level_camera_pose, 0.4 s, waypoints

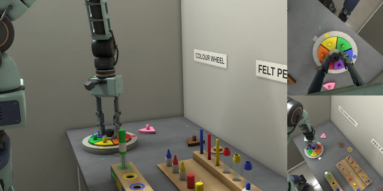R -135 381 1293, 0 100 0, -93 0 36, 42. Base. Camera 1239, -1 20 98, 100 5 0
R466595573500600500407500536042 B500500500

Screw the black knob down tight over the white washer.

R466595573500600500413500450042
